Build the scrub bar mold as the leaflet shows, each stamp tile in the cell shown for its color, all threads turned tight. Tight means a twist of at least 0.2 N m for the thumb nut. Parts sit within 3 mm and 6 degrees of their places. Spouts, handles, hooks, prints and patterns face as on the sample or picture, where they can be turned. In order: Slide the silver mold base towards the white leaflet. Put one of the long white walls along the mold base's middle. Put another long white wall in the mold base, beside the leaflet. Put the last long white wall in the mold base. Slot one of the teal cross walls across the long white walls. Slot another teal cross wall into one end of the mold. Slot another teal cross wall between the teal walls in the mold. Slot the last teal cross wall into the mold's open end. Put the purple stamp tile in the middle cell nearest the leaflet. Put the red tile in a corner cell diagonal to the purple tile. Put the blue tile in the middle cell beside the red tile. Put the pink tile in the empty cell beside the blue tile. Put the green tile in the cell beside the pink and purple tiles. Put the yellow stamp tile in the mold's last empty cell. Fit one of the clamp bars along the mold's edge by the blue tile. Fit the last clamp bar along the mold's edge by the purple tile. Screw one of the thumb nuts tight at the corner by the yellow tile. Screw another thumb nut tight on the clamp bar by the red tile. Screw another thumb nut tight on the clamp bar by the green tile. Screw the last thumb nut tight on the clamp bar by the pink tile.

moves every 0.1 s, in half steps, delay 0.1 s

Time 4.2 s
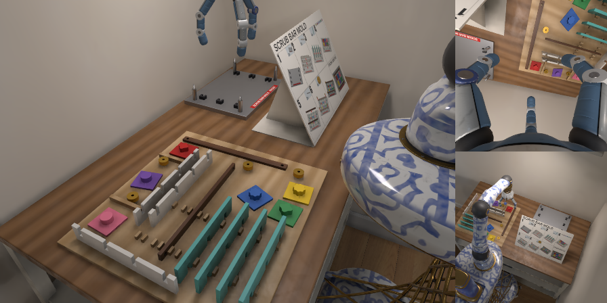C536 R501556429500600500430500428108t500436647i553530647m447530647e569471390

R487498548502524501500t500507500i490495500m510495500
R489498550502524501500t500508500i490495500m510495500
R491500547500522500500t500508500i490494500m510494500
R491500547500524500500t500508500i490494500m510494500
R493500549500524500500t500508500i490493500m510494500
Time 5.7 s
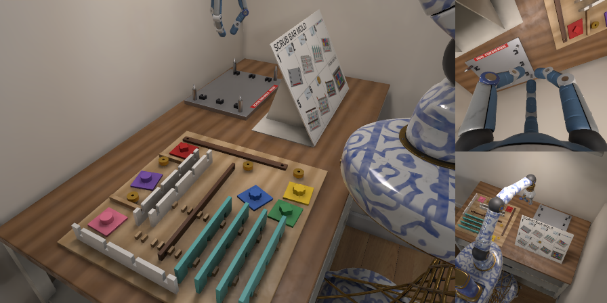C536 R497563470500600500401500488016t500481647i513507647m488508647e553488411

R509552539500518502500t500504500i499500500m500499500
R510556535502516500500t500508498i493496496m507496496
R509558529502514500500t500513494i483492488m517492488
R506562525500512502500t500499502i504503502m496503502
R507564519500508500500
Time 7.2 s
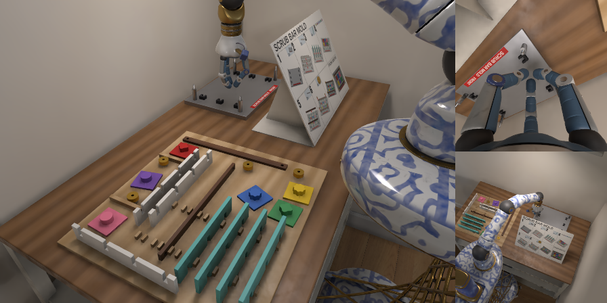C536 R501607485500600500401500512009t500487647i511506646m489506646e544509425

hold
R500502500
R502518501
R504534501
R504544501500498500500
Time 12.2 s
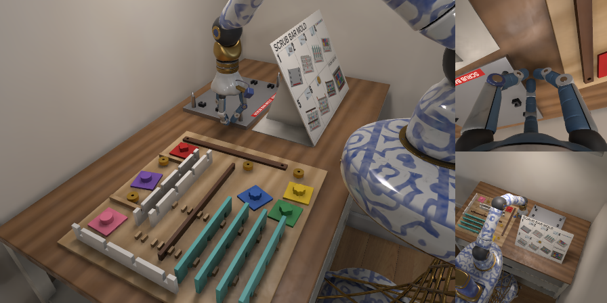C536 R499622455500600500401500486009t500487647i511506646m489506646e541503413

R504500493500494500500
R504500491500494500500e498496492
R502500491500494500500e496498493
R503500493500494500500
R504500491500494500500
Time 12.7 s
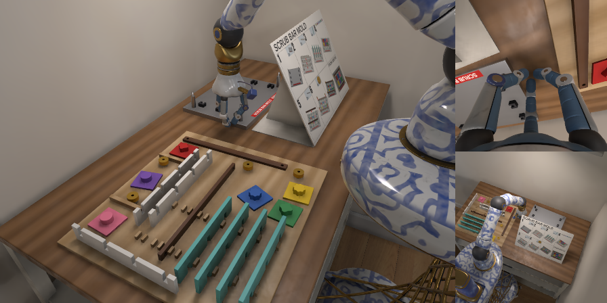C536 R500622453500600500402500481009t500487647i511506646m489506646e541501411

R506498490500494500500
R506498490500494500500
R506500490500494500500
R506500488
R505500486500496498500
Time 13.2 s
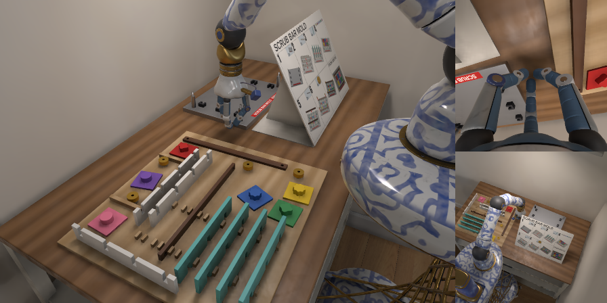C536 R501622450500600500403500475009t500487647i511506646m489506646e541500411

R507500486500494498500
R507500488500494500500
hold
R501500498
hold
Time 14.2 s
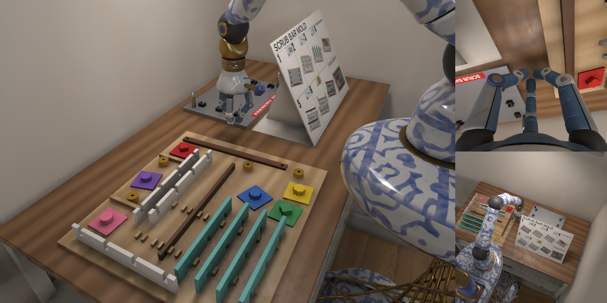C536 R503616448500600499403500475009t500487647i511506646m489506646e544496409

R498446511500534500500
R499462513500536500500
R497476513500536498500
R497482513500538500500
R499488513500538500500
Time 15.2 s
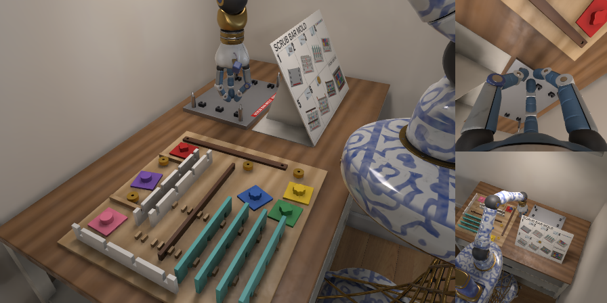C536 R502603454500600500409500542009t500487647i511506646m489506646e545492404

R499500513500538500500
R501500512500538500500
R499500513500536500500
R499500513500536500500
R499500513500536500500
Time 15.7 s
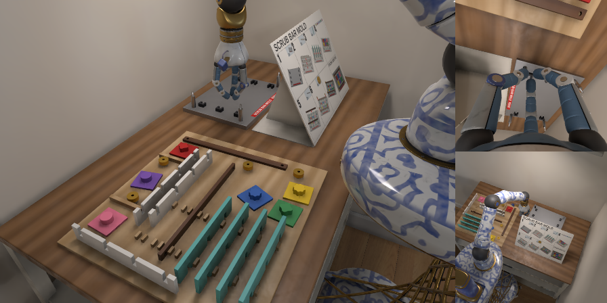C536 R501603458500600500430500572009t500487647i511506646m489506646e542495403

R499500513500536500500
R499500513500536500500
R499500513500538500500
R499500513500538500500
R499500513500536500500
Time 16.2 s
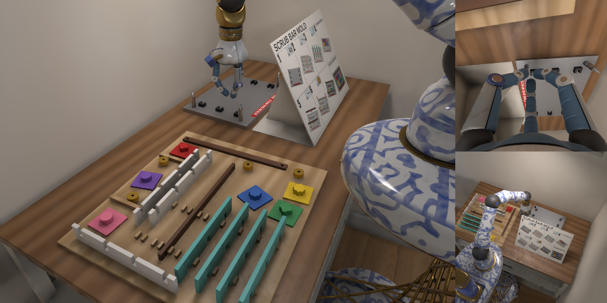C536 R501603461500600500460500592009t500487647i511506646m489506646e540497403

R499500513500536500500
R498500511500536500500
R498502511500536500500
R499504513500536500500
R499506513500538500500e487516499
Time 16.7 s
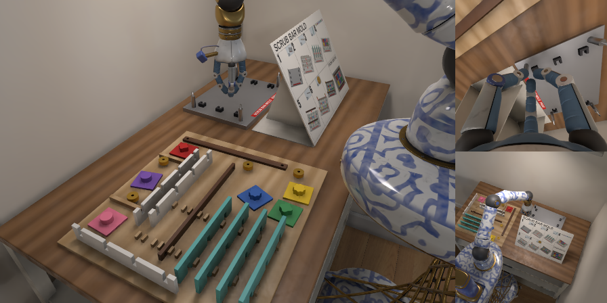C536 R501604465500600500495500600009t500487647i511506646m489506646e538500404

R499508513500538500500e487518499
R499510513500536500500e490518502
R501516512500534500500e489520505
R498530511500530500500
R497542507500522500500
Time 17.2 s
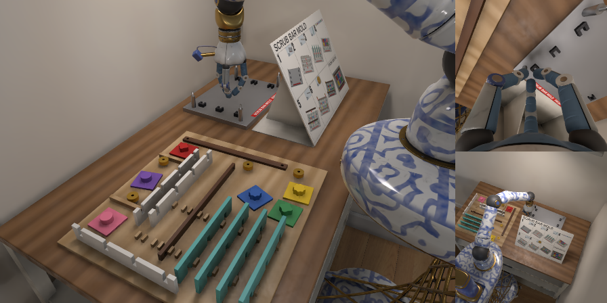C536 R500607468500600500529500596009t500487647i511506646m489506646e534505404

R499548504500510502500
R500550500
R501548498500500500500
R501542496
R502526491
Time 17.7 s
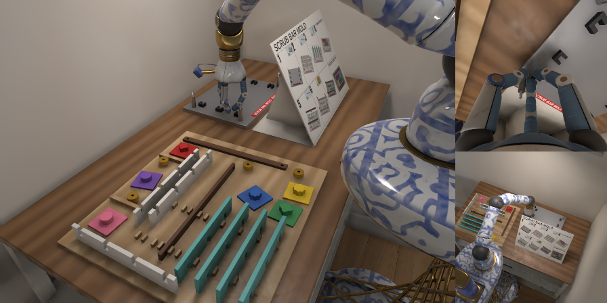C536 R500621468500600499536501593009t500487647i511506646m489506646e531513407

R503506487
R505498485
R504498483
R504500481
R503500479m497497501
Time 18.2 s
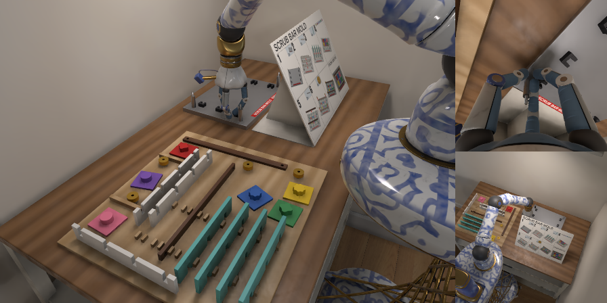C536 R501623466500600499536501593011t500487647i511506646m493513646e531513406

R505500476m495494501
R505500476m493490501
R504500474m490486501
R506500472m488482502
R505500468m486479502
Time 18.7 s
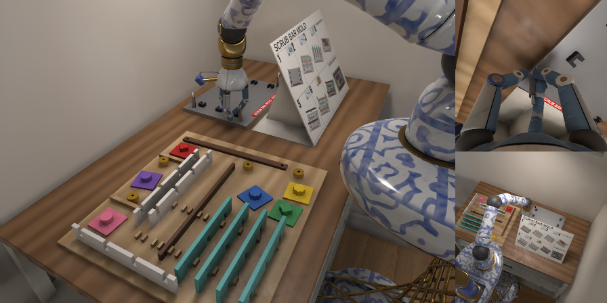C536 R502623463500600500535500594016t500487647i511506646m499523645e531511404

R506500466m484477502
R506500464m483474501
R506500464m482471501
R506500464m480467501
R507500461m479464501
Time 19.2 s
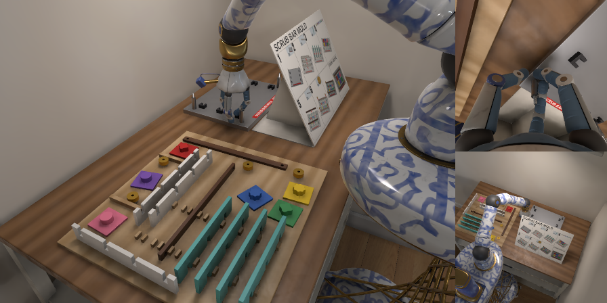C536 R503623460500600499534501594019t500487647i511506646m500527644e531509402

R507500459m478462500
R506500457m477459500
R506500457m476457499
R504500458m476456498
R504500458m477455498
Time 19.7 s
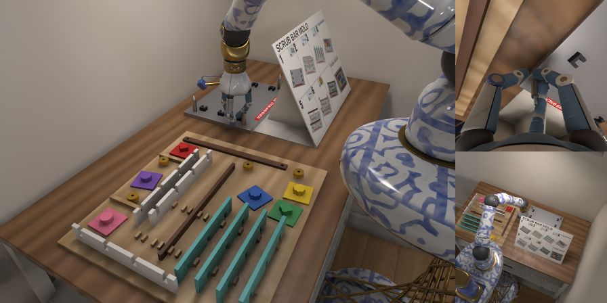C536 R504622456500600499533501594020t500487647i511506646m498528645e532507400

R505500460
Rm479454497
hold
Rm480454497
Rm481454496
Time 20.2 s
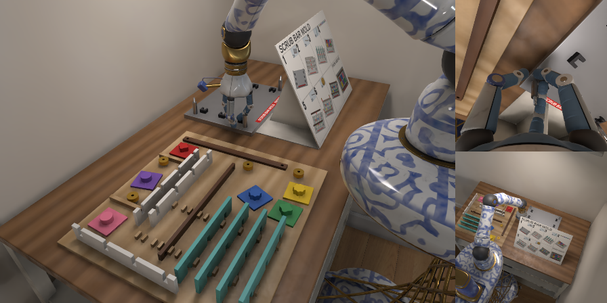C536 R504622453500600499534501594020t500487647i511506646m498528645e532505398

R501500479
Rm482455496
Rm482456496
hold
R500500482
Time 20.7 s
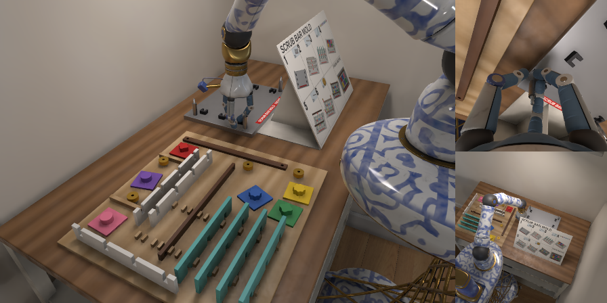C536 R504622452500600499534501594015t500487647i511506646m497521645e532505398

hold
hold
hold
hold
Rm486467495
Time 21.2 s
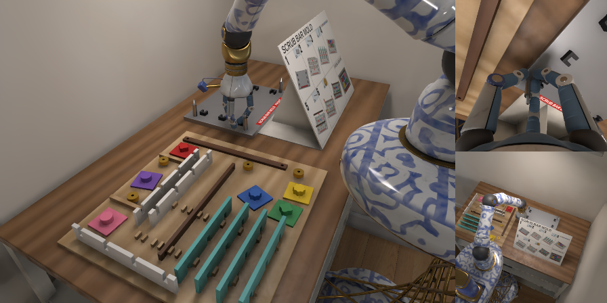C536 R504622452500600500534500594011t500487647i511506646m493513646e532505397

hold
Rm487470495
Rm487470495
Rm487472495
hold
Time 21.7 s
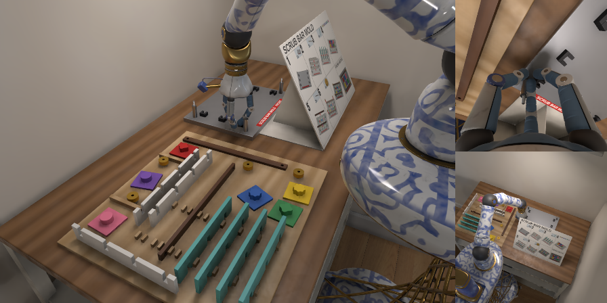C536 R504623452500600500534500594009t500487647i511506646m489505646e532505397

hold
hold
Rm489478494
Rm489478494
hold
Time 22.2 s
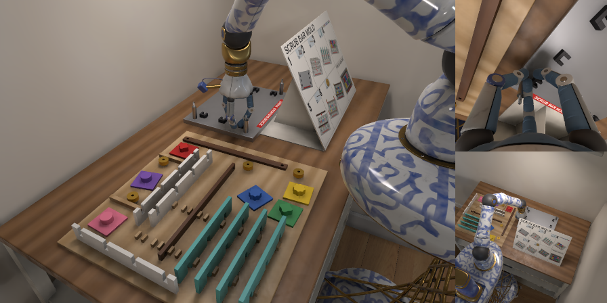C536 R504623452500600500535500594010t500487647i511506646m486499646e532505397

Rm490482496
hold
Rm492485497
Rm493487497
Rm494488497
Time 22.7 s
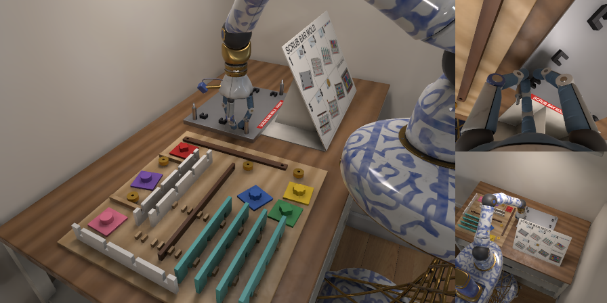C536 R504623451500600500535501594012t500487647i511506646m484497646e532505397

Rm494490498
Rm495491498
Rm495492499
Rm496493499
Rm497494499
Rm498496499
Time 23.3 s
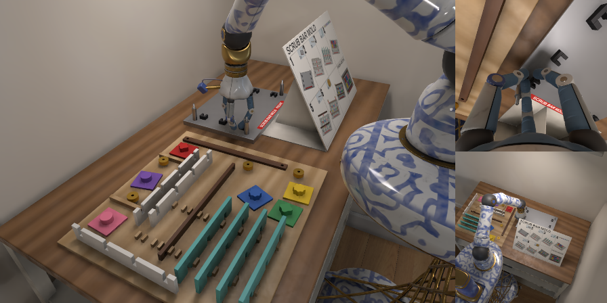C536 R504623451500600499535501594012t500487647i511506646m483497646e532505397

Rm498497499
Rm499498499
Rm500499500
R500498500m500499500
R499494513m501501500
R495488524m501501500
R493466512m504507501
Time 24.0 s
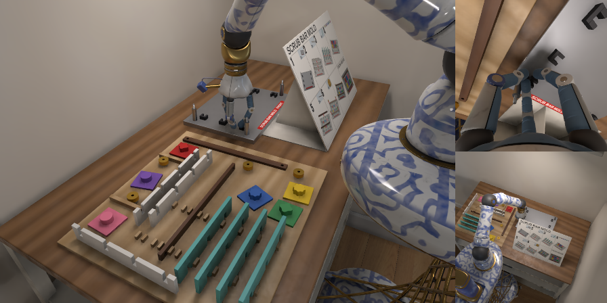C536 R504622452500600499536501593012t500487647i511506646m484498646e532505397

R491442488502502501500t500498500i503502501m502509501e509470469
R479436454t500492499i508504500m496510500
R467448428500502500500t500492500i508504500m494507500
R460464415498504499500i506503500
R458478409t500497500
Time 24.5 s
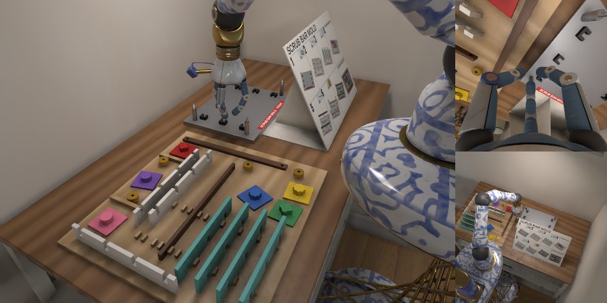C536 R498608442499600500538500593024t500480646i517510646m483509646e535498388

R455490406500502498500
R455496406500504500500
R453500406500504500500
R455500406498504500500e497512443
R455500406
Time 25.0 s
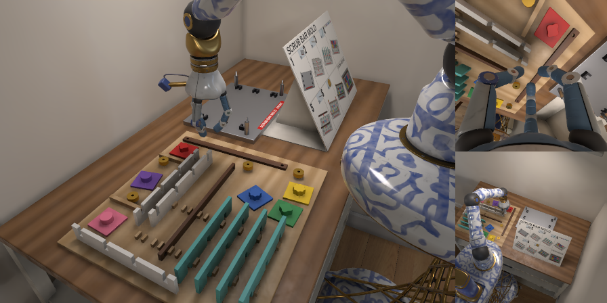C536 R485606416500600500541500591028t500478646i519511647m481511647e535496371

R455498406500502500500
R455498406500504500500
R453500406
R453500406498504500500
R455500406
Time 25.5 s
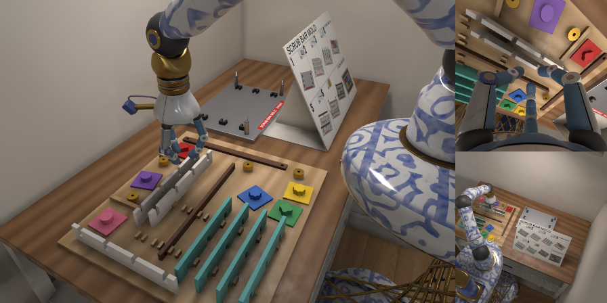C536 R473606389500600500544500590028t500478646i519511647m481511647e535501357

R455502406500502500500
R455504406500504500500e492536459
R456504408e491540463
R456506408498502500500e491542471
R456508410498504500500e488548476
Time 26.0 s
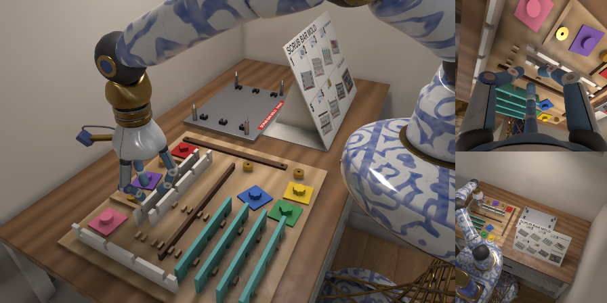C536 R460607362500600500546500589028t500478646i519511647m481511647e533510346

R457510413
R464514426
R472518443500502502500
R484518465
R492516481
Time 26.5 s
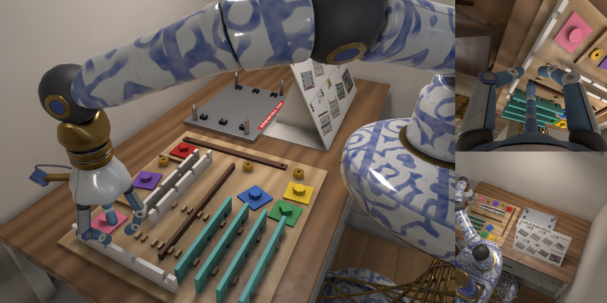C536 R451611342500600501549499587028t500478646i519511647m481511647e529524341

R496510493498500500500
hold
hold
hold
hold
R508512506
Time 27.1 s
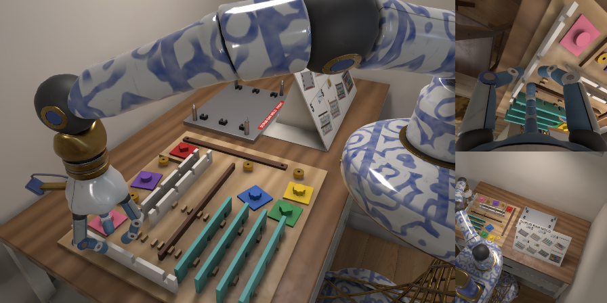C536 R450613341500600500549500587028t500478646i519511647m481511647e528526341

R514526509
R509534504
R502540501
R500536502
R500524500
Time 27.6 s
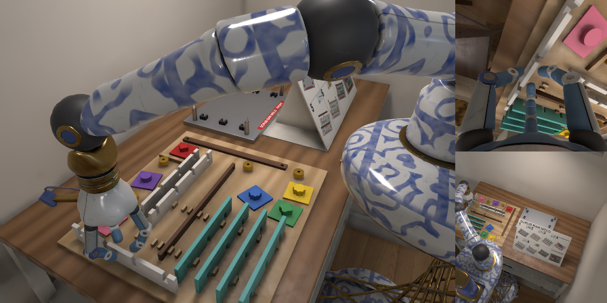C536 R452621342500600500549500587028t500478646i519511647m481511647e528528340

R500510500
hold
R500500500
Rt500504500i495498500m505498500
hold
Rt500504500i495498500m505497500
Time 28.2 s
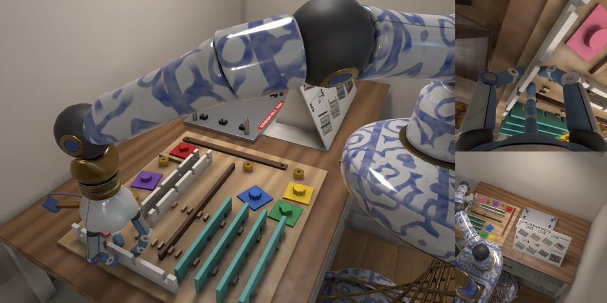C536 R452624342500600500549500587024t500480646i517510647m483510647e528530341

Rt500504501i495497500m505497500
Rt500504500i495497500m505497500
Rt500505500i495497500m505497500
Rt500506500i495497500m505497500
Rt500501499i499499499m506497499
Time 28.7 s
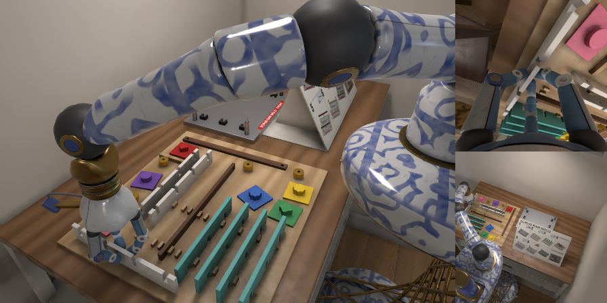C536 R452624342500600500549500587011t500485647i511507647m489507647e528530341

Rt500500499m506496499
Rt500504498i497497498m503497498
Rt500515494i484490491m515490490
Rt500526486i472484479m526484478
Rt500532480i467480470m533479468
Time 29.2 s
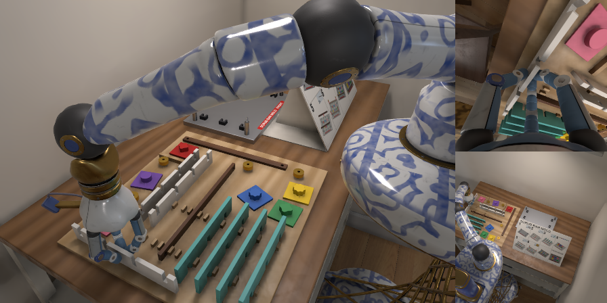C536 R452624342500600500549500587004t500486647i506505646m494505647e528530341

Ri470480472
Rt500529480i470480471m531480469
hold
hold
R500480500
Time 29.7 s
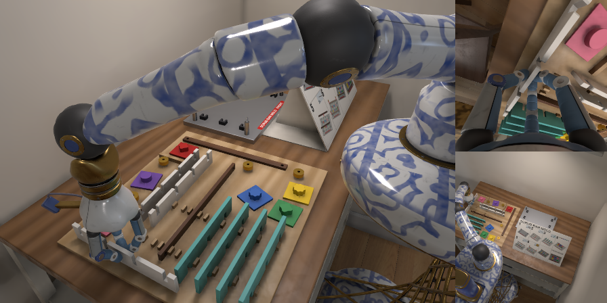C536 R452624342500600500549500587002t500488646i505506645m495506646e528530341

R502460501
R503436503498498500500
R505420511498496500500
R518430541500488500500
R531452571500478500500e518440514
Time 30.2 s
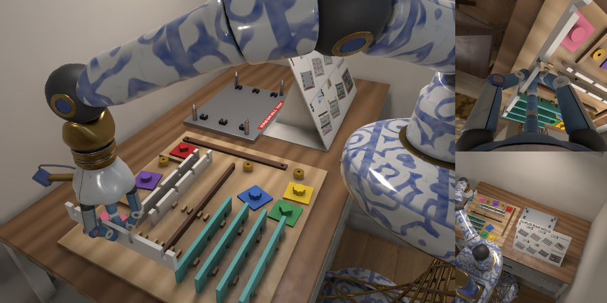C536 R453609344499600499546501589002t500488646i505506645m495506646e530521341

R536474590500472498500
R537492596501470498500
R537500598502470500500
R539500598500470500500
R539500598500470498500
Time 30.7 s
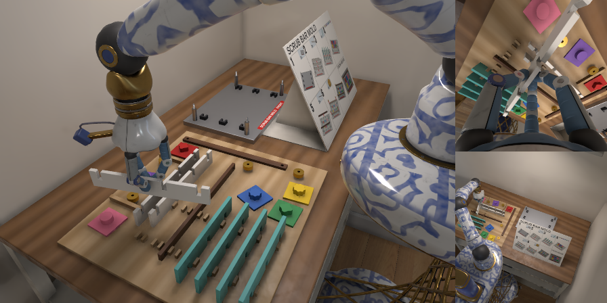C536 R463604369500600499521501598002t500488646i505506645m495506646e534507349

R537500598500470498500
R537500596500470500500e500480545
R539500598502468500500
R539500598502468500500
R537498596500470500500
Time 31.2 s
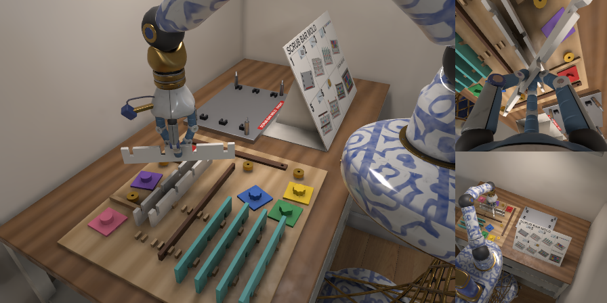C536 R473604397501600499491501600002t500488646i505506645m495506646e534500362

R537500596500470500500
R537500596500470498500
R537500598500470498500
R539500598500470500500
R539500596500470500500
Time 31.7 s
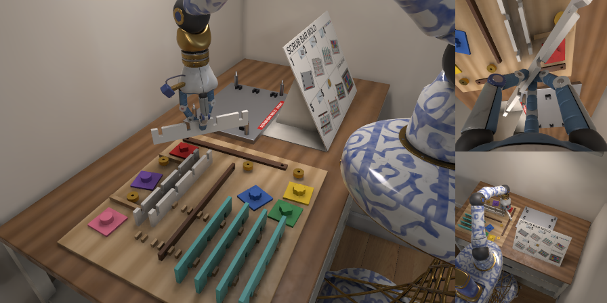C536 R484605424502600498462502593002t500488646i505506645m495506646e535497380

R537500596500470500500e503506557
R537500596500470500500
R539502596500470500500
R539504598500470500500
R537506598500470500500
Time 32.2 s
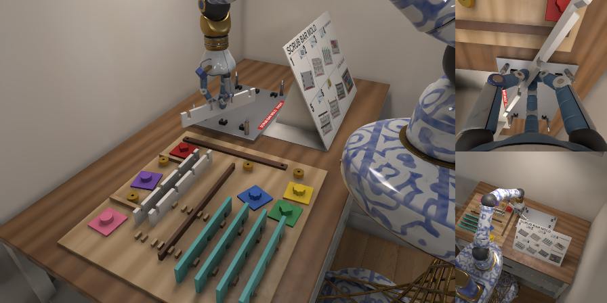C536 R494605451502600497437503578002t500488646i505506645m495506646e537498397

R537508596500470500500
R537510596500470500500
R536516592500470500500
R535522586500472500500
R529526571500478502500
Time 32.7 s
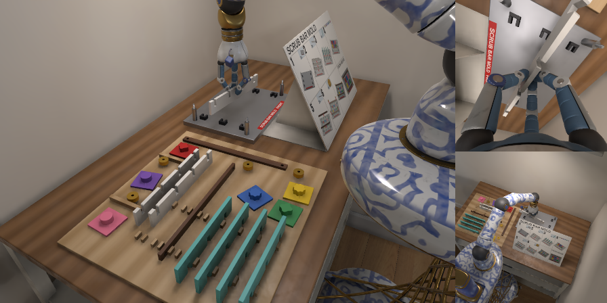C536 R504609477503600497418505556002t500488646i505506645m495506646e541506417

R521528555502484501500
R511526530502490500500
R505522513500496500500
R501512504
R500504500
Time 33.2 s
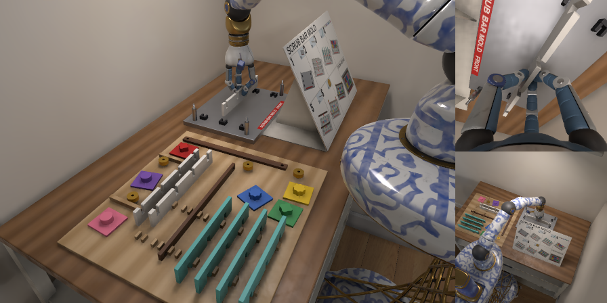C536 R508616488504600497412505547002t500488646i505506645m495506646e543514427

hold
hold
R500498500502500500500
R499502496506500499500
R497506495508500498500
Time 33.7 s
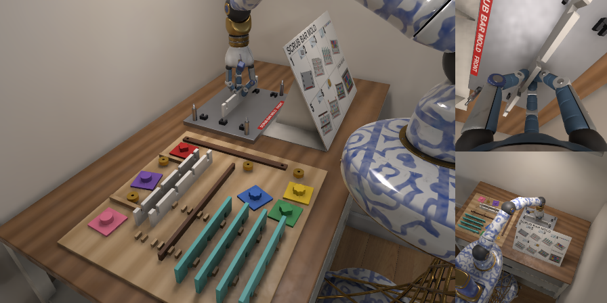C536 R508616488504600498412504547002t500488646i505506645m495506646e543515427

R497508497506500499500e488502484
R500510500
R500510498
R500508498
R500508498
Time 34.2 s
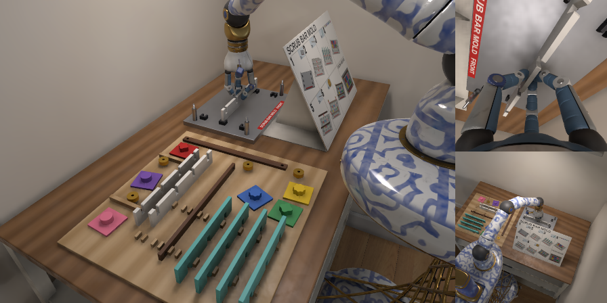C536 R508619487504600502412503547002t500488646i505506645m495506646e541515424

R500510500498500500500
R500510502497498503500
R500510502495498503500
hold
R500502500
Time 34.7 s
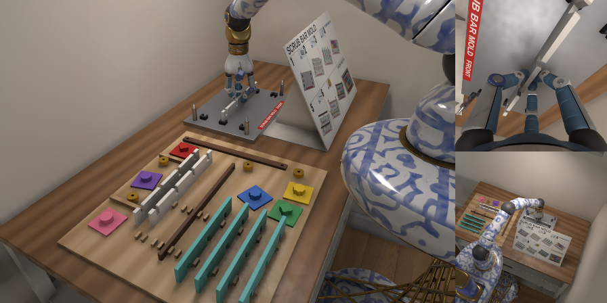C536 R508622487503600499411503546002t500488646i505506645m495506646e541517427

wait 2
R500498500t500518490i480487485m521486484
Rt500503499i496497498m504497498
R500496500t500499500i501500500m499500500
Rt500499500i501501500m499501500
R500496500t500499499i501501499m499501499
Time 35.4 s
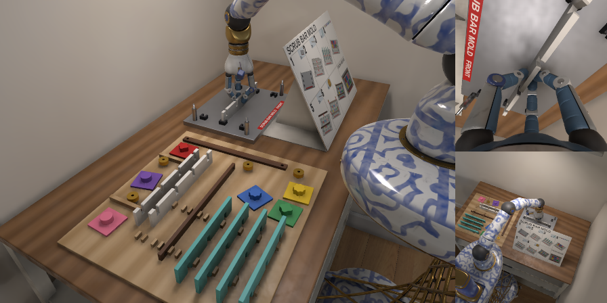C536 R508621487503600499411503546005t500486647i506507646m494507647e541517427

Rt500499499i502501499m498501499
R500496500t500493499i507503500m492504499
R500494500t500490499i510504501m490504500
R500492500t500493500i510503501m491503500
R502492500t500499500m494501501
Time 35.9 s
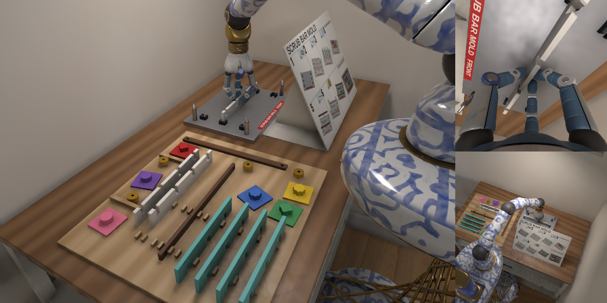C536 R508620487503600499411503546018t500479646i512509646m487510646e541516426

hold
R500498500
hold
hold
R500480500
R499462494t500502501i499499501m502498500
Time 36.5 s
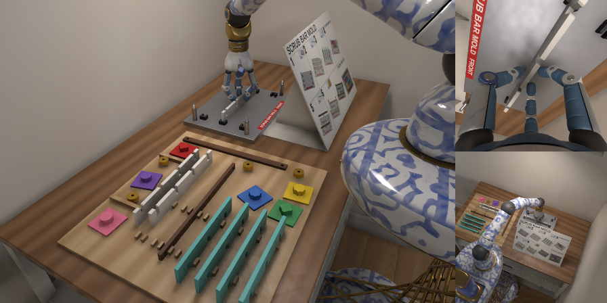C536 R508619487503600499411503546027t500478646i518511646m482511647e542516426

R490458465t500503499i497497499m505497498
R478464431t500512494i485491492m516490491
R468478409t500502499i498498499m503499499
R465492401500500502500t500509497i490494495m510495495
R462498398t500495504i506504505m492505505
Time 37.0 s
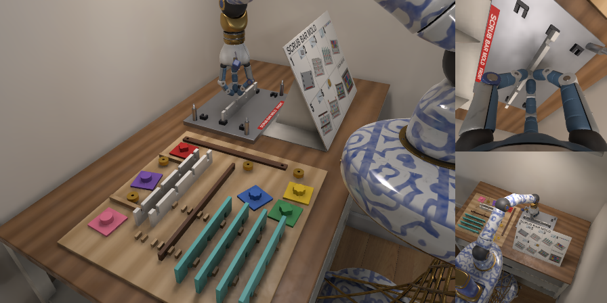C536 R503610474503600499411503546007t500486643i510505642m492505642e541505416

R461500396498500500500t500501500i498499500m501499500e485476436
R463500396t500494503i507504504m492504504e485480436
R464500398
R464498398m495503502
R464498398
